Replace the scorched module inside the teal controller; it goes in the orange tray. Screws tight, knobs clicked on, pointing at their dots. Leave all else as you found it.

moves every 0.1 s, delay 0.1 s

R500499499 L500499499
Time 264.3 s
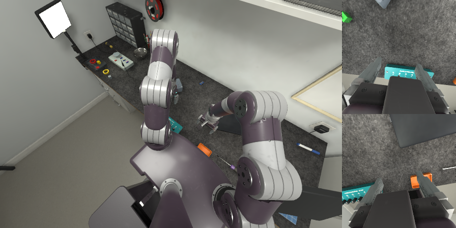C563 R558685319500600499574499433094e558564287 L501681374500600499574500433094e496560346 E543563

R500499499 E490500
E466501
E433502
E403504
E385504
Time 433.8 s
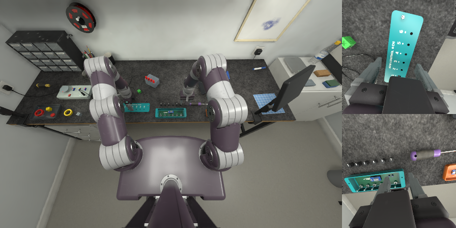C564 R530692366497600500600503493051e538574331 L425701368500600500502500400093e433581336 E500564

R523499507499536501500
R523499507499536501504
R523499507499537500500
R522499507499536500504
R522499507499536501500
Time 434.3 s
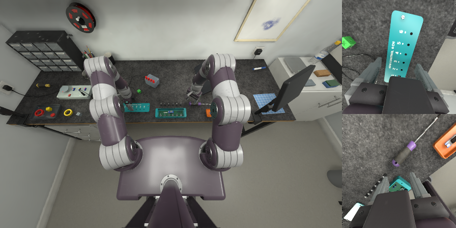C564 R542692371496600500571503430063e547575333 L425701368500600500502500400093e433581336 E500564

R522499506499536501505
R522499506499536500500
R522501507499535500500
R519509506499530500500
R514516504499522500500
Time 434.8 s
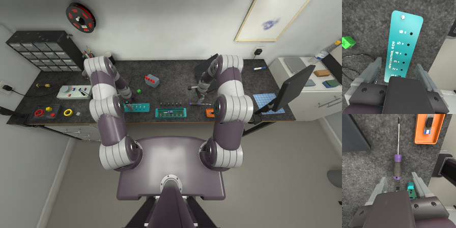C564 R554693375495600500512500401068e554579335 L425701368500600500502500400093e433581336 E500564

R507512502500512500500
R502504500500504500503
hold
hold
hold
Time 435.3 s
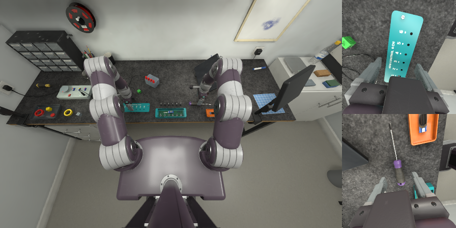C564 R555697376495600500501500400071e556582336 L425701368500600500502500400093e433581336 E500564

hold
hold
L500512499
L500523499501501501500
L500523499
L501518499
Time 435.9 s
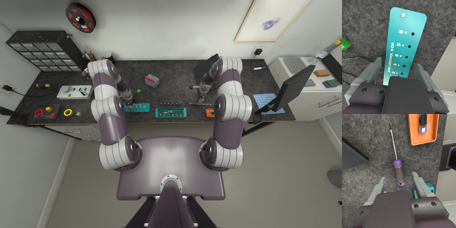C564 R555697376495600500501500400071e555582336 L425709367500600500501500400093e433588338 E500564

L500513499
L500508499
L500503499
hold
hold
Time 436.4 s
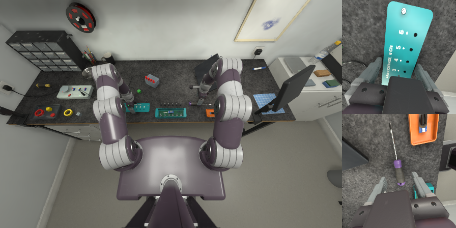C564 R555697376495600500501500400071e555582336 L425713367499600500501500400093e432592339 E500564

L500499500500500500460
L500499500500500500460
L500499499500500500460
L501499499500500500490
L501499499500500500490
L500499499500500500490
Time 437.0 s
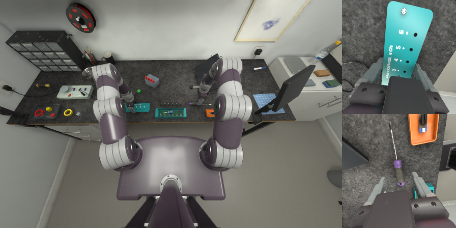C564 R555697376495600500501500400071e555582336 L425713368500600500501500400083e432592339 E500564

hold
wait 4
L501492499
L501482499
L501466499
L504454498
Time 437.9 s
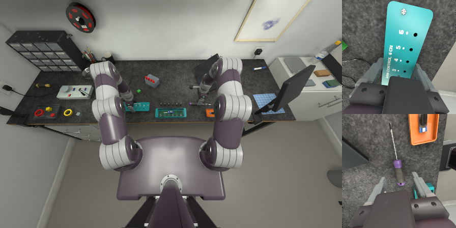C564 R555697375495600499501500400071e556582336 L425705367499600501501501400083e433585337 E500564

L519457499
L535467500
L547482501
L553494501
L555499501500500499500
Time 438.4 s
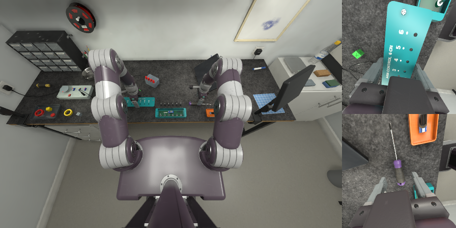C564 R555697376495600500501500400071e555582336 L444691368499600500501500400083e447572335 E500564

L555499501
L556499500500499499500
L555499500
L555499500
L554500501
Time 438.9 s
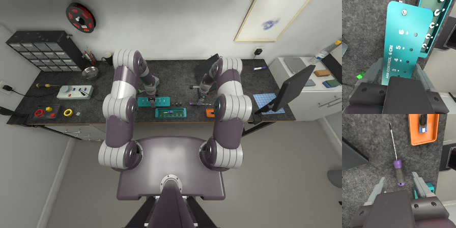C564 R555697376495600500501500400071e555582336 L474691368499600500502500400083e467573334 E500564

L549504501
L541508500
L524506500
L508501499
L501499499
